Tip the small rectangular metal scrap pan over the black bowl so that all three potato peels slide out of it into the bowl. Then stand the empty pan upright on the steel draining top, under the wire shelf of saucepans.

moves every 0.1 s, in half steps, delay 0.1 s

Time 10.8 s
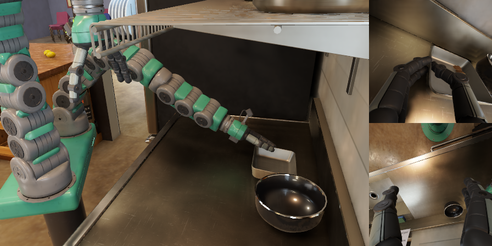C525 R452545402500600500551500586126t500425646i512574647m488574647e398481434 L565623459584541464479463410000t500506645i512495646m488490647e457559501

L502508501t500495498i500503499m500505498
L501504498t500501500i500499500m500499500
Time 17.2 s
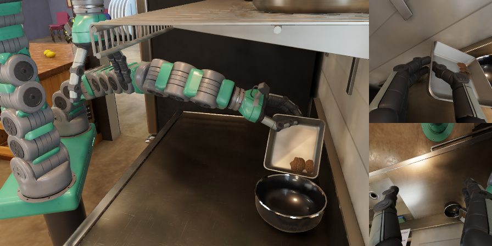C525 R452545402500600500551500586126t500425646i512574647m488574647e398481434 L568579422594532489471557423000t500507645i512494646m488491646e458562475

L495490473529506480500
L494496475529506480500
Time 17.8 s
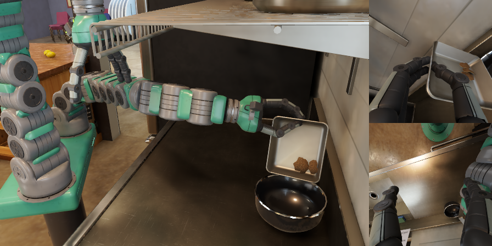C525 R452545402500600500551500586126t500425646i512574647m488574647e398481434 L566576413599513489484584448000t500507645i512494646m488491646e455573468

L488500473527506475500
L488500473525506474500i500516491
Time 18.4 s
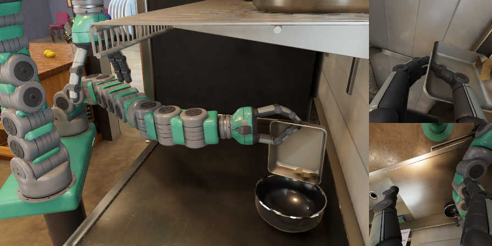C525 R452545402500600500551500586126t500425646i512574647m488574647e398481434 L562574405598489484506597475000t500506644i512493646m488492646e454584466

L483500476527508475500e504538511
L482502478526508477500t500479488i500518490e504532511
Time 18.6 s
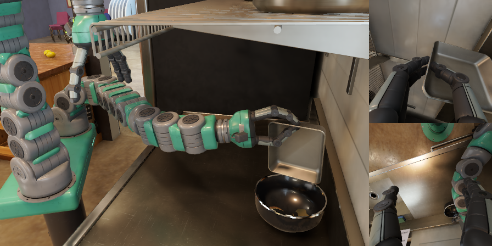C525 R452545402500600500551500586126t500425646i512574647m488574647e398481434 L560574402596482480515598484000t500506644i512493646m488492646e454588467

L482502481527506475500e504530514
L479502478527506475500
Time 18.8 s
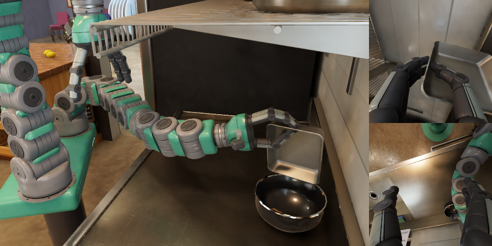C525 R452545402500600500551500586126t500425646i512574647m488574647e398481434 L557574400594476475523597493000t500506644i512492646m488492646e455592468

L482502484523506477500
L482502484519506479500
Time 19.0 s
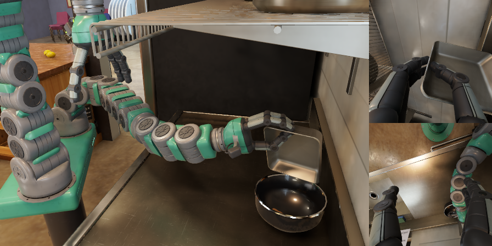C525 R452545402500600500551500586126t500425646i512574647m488574647e398481434 L555574398591471471531595502000t500506644i512492647m488492645e455595469

L486504486516506482500
L490506490513504487500
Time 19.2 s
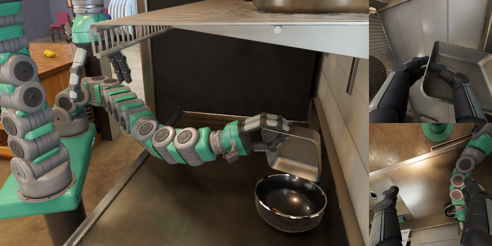C525 R452545402500600500551500586126t500425646i512574647m488574647e398481434 L553574396588466467538592508000t500506644i512492647m488493645e456598471

L498504496508502493500
Li500520489m500517491
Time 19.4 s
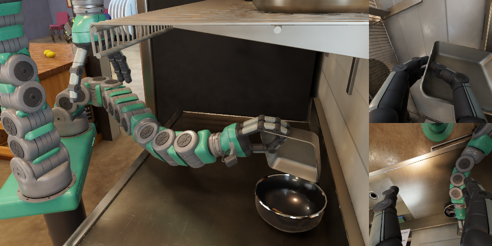C525 R452545402500600500551500586126t500425646i512574647m488574647e398481434 L552575395587464465542590511000t500506644i512492647m488493645e456600472

L500498500501502498500
hold
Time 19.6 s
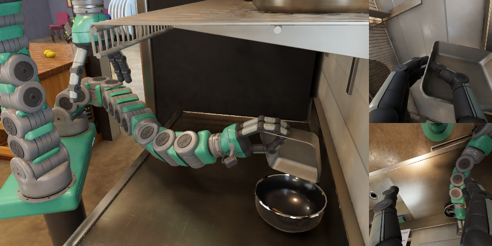C525 R452545402500600500551500586126t500425646i512574647m488574647e398481434 L552575395586464464542590512000t500506644i512492647m488493645e456600472

L500500500
hold
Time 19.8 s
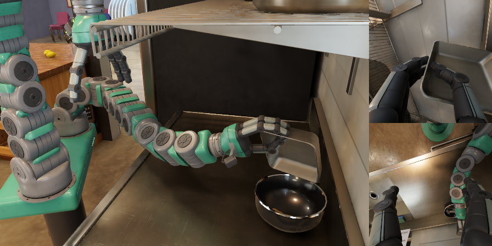C525 R452545402500600500551500586126t500425646i512574647m488574647e398481434 L552575395586464464542590511000t500506644i512492647m488493645e457600473

hold
hold
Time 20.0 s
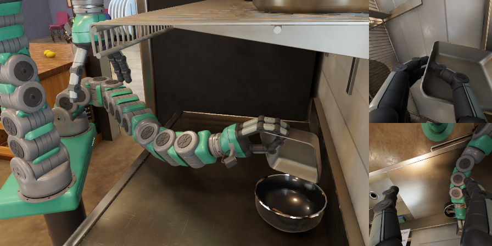C525 R452545402500600500551500586126t500425646i512574647m488574647e398481434 L552575395586464464542590511000t500506644i512492647m488493645e457601472

hold
hold
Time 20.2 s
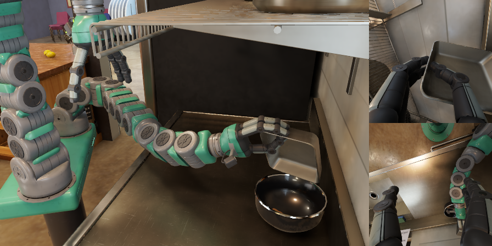C525 R452545402500600500551500586126t500425646i512574647m488574647e398481434 L552575395586464464542590511000t500506644i512492647m488493645e457601472

hold
hold
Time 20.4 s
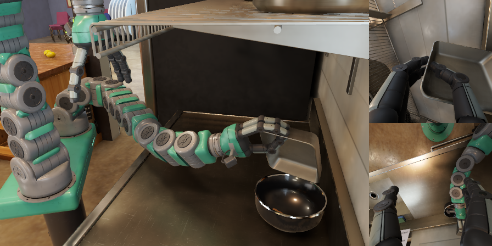C525 R452545402500600500551500586126t500425646i512574647m488574647e398481434 L552575395586464464542590511000t500506644i512492647m488493645e457601472

hold
hold
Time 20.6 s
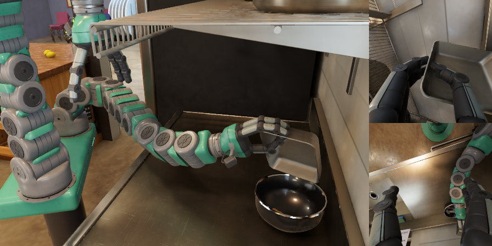C525 R452545402500600500551500586126t500425646i512574647m488574647e398481434 L552575395586464464542590511000t500506644i512492647m488493645e457601472

hold
hold
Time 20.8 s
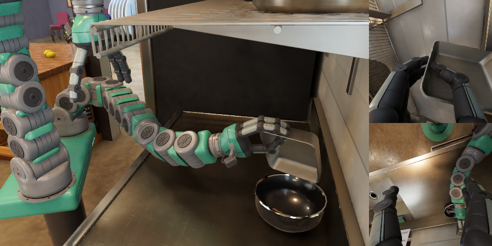C525 R452545402500600500551500586126t500425646i512574647m488574647e398481434 L552575395586464464542590511000t500506644i512492647m488493645e457601472

hold
hold
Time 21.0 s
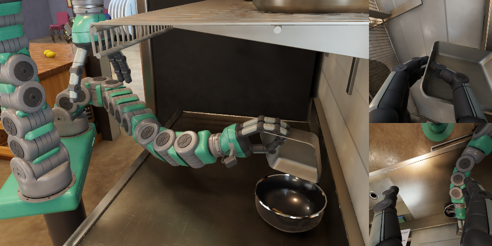C525 R452545402500600500551500586126t500425646i512574647m488574647e398481434 L552575395586464464542590511000t500506644i512492647m488493645e457601472

hold
hold
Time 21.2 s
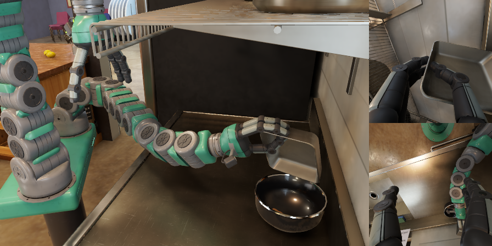C525 R452545402500600500551500586126t500425646i512574647m488574647e398481434 L552575395586464464542590511000t500506644i512492647m488493645e457601472

hold
hold
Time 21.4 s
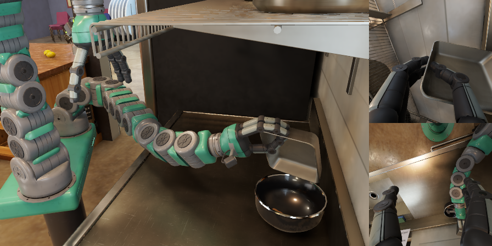C525 R452545402500600500551500586126t500425646i512574647m488574647e398481434 L552575395586464464542590511000t500506644i512492647m488493645e457601472

hold
Lt500480489i500521489m500516492
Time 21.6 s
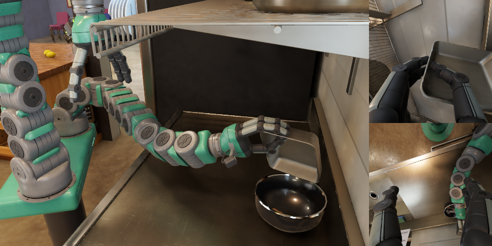C525 R452545402500600500551500586126t500425646i512574647m488574647e398481434 L552575395586464464542590511000t500506644i512492647m488493645e457601472

hold
L494496508499498502500
L481494524495498506500
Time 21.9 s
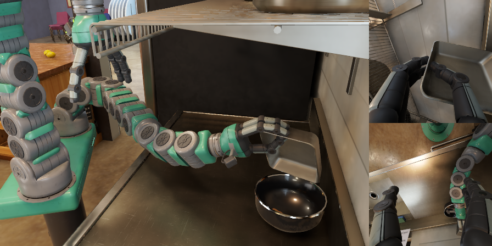C525 R452545402500600500551500586126t500425646i512574647m488574647e398481434 L552575395586464464542590511000t500506644i512492647m488493645e457601472

L474490536487498513500
L479488542479496519500
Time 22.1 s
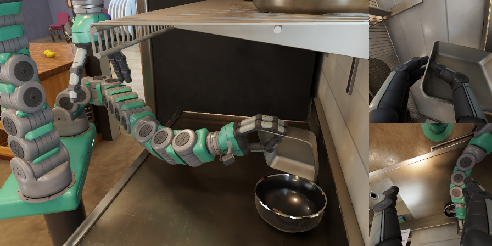C525 R452545402500600500551500586126t500425646i512574647m488574647e398481434 L551575397587465465541591510000t500506644i512492647m488493645e455598474

L485486542475496521500
L489488537478496521500e476460514
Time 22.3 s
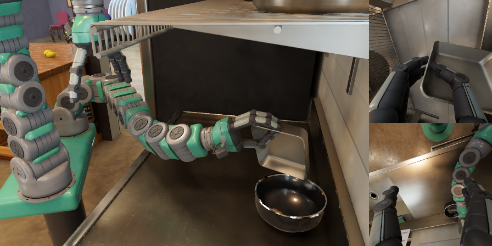C525 R452545402500600500551500586126t500425646i512574647m488574647e398481434 L548574402590469468534594504000t500506644i512492647m488493645e452595477

R500500500 L492490532479496519500e474446510
L493494528482496516500e470438502
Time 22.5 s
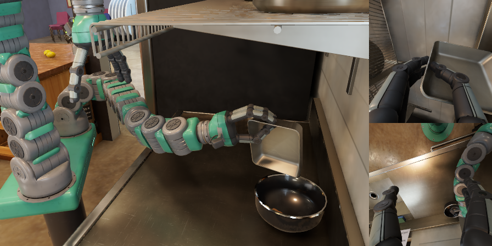C525 R452545402500600500551500586126t500425646i512574647m488574647e398481434 L547573406592474472526596496000t500506644i512492647m488493646e450591480

L496494528483496515500e468434498
L497498526485496516500e468438495
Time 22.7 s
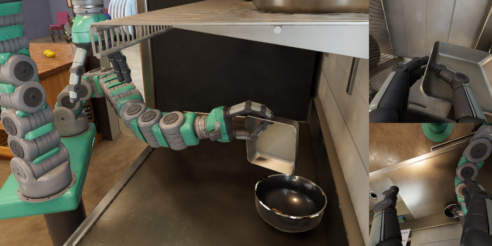C525 R452545402500600500551500586126t500425646i512574647m488574647e398481434 L546572409594478475520597490000t500506644i512492647m488493646e447585480

L499496527485496516500e470444496
L498500532484496518500e467444497
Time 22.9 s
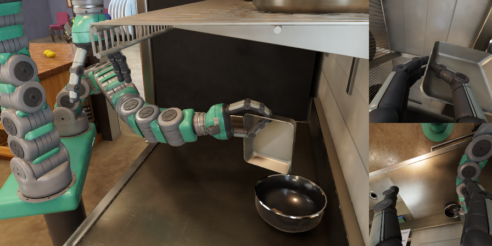C525 R452545402500600500551500586126t500425646i512574647m488574647e398481434 L546572412596482477515598484000t500506644i512492647m488493646e443578480

L499500537480496522500e463438499
L501502541477496525500e458432495
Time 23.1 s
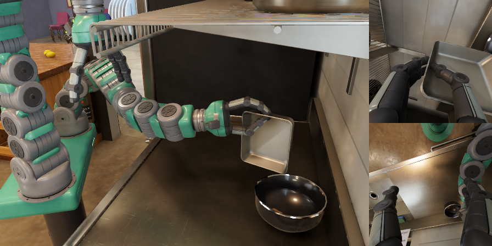C525 R452545402500600500551500586126t500425646i512574647m488574647e398481434 L546572415597486479509597479000t500506644i512492646m488492646e440573480

L504504547476496527500e457426486
L502500545475496526500e460428489
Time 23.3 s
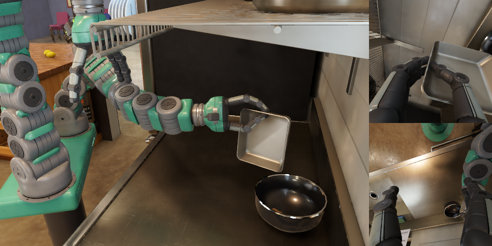C525 R452545402500600500551500586126t500425646i512574647m488574647e398481434 L546573420598493481501596471000t500506644i512493646m488492646e436566479

L504500549473494527500e471436498
L505502545472496529500
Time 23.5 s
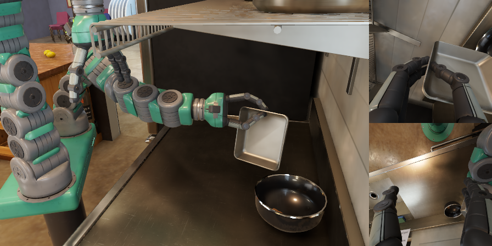C525 R452545402500600500551500586126t500425646i512574647m488574647e398481434 L547573425598501482493592462000t500506644i512493646m488492646e432559478

L508498545472496526500
L509506540472496526500
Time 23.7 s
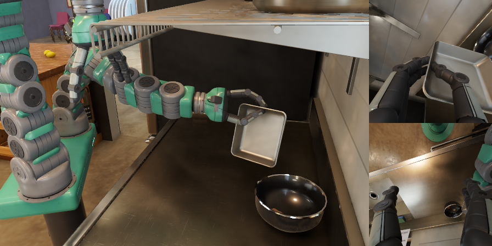C525 R452545402500600500551500586126t500425646i512574647m488574647e398481434 L547573430598509483484587452000t500506644i512493646m488492646e430553479

L512506540472496526500
L512506540472496526500
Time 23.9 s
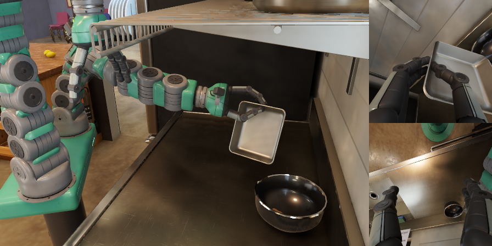C525 R452545402500600500551500586126t500425646i512574647m488574647e398481434 L548574435597518483475577441000t500507645i512494646m488492646e430545481

L512508543472496526500
L511510537470496525500i500519489m500518491
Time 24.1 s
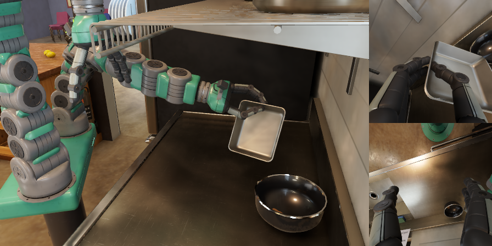C525 R452545402500600500551500586126t500425646i512574647m488574647e398481434 L550575440595525482469568433000t500507645i512494646m488492646e431540484

L515516540470496522500
L514516537468496521500
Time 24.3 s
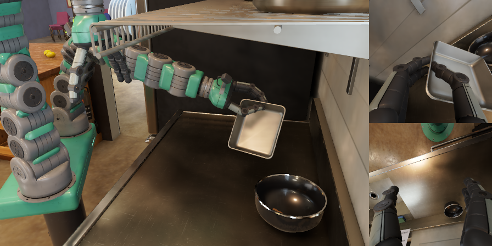C525 R452545402500600500551500586126t500425646i512574647m488574647e398481434 L551576443593530481466560428000t500507645i512494646m488492646e432538485

L513518536467496522500
L513528538469496524500
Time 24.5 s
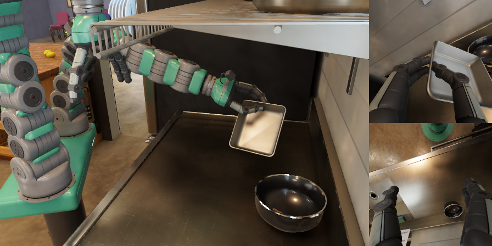C525 R452545402500600500551500586126t500425646i512574647m488574647e398481434 L552578446591535478463548421000t500507645i512494646m488492646e435535489

L515540540468496521500
L515552540468496518500
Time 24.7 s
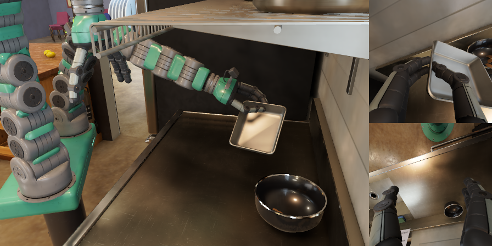C525 R452545402500600500551500586126t500425646i512574647m488574647e398481434 L553581450588540475460535415000t500507645i512494646m488491646e438532493

L513568541466496517500
L512582540466494517500i500517490m500519490
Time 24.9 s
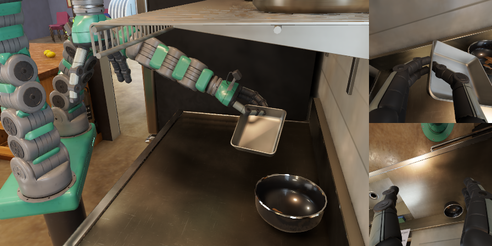C525 R452545402500600500551500586126t500425646i512574647m488574647e398481434 L555587454586542472460522411000t500507645i512495645m488491646e442533497

L510590536465494515500
L506594528463492514500
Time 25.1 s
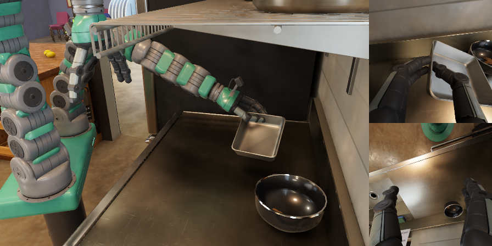C525 R452545402500600500551500586126t500425646i512574647m488574647e398481434 L556596459584544468461509408000t500507645i512495645m488491646e445537500

L504596521464492513500
L500590513470494512500
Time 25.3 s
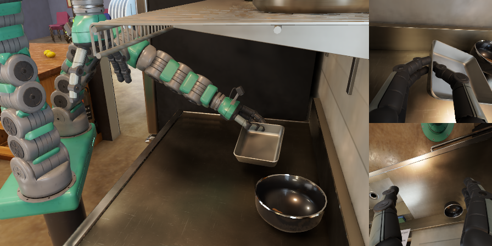C525 R452545402500600500551500586126t500425646i512574647m488574647e398481434 L557606462583544465463494407000t500507645i512495645m488491646e447543501

L498576509478494508500
L498556503486496504500
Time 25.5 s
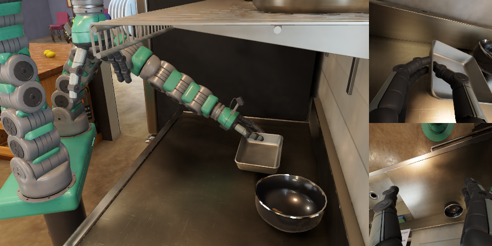C525 R452545402500600500551500586126t500425646i512574647m488574647e398481434 L557617463582543461467480408000t500507645i512495645m488491646e450552501

L500540500490498503500i500516491
L498528499490498503500
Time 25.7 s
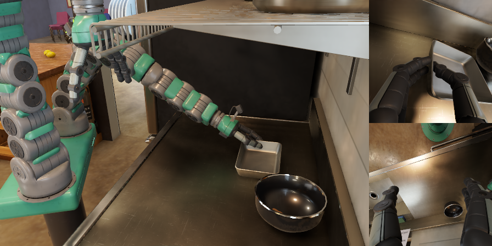C525 R452545402500600500551500586126t500425646i512574647m488574647e398481434 L557623463582543461469476408000t500507645i512495645m488491646e451556501

L498520499
L498512499496500502500
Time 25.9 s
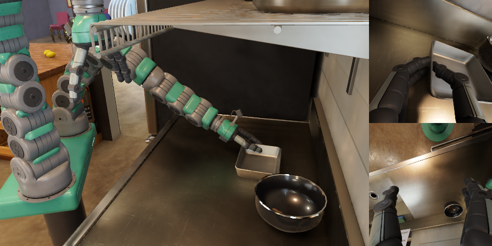C525 R452545402500600500551500586126t500425646i512574647m488574647e398481434 L557625463582542460469474409000t500507645i512494645m488492646e451557501

L500506500
hold
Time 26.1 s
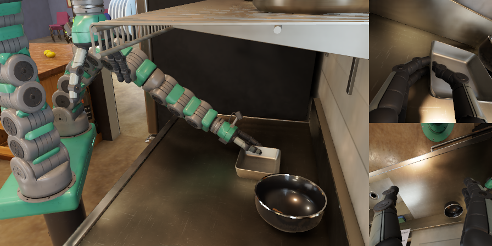C525 R452545402500600500551500586126t500425646i512574647m488574647e398481434 L557627463581542460470472409000t500507645i512494645m488492645e452558501

hold
Lt500483491i500514493m500515493
Lt500493497i500506498m500506498
Lt500501500i500499500m500499500
Lt500501500m500499500
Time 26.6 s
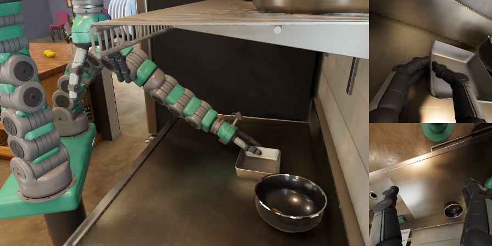C525 R452545402500600500551500586126t500425646i512574647m488574647e398481434 L557627463581542460470472409000t500508645i512493646m488491646e452558501

Lt500501499i500499499m500499499
Lt500502499i500498499m500498499
Lt500505500i500496500m500496500
Lt500506501i500495501m500495501
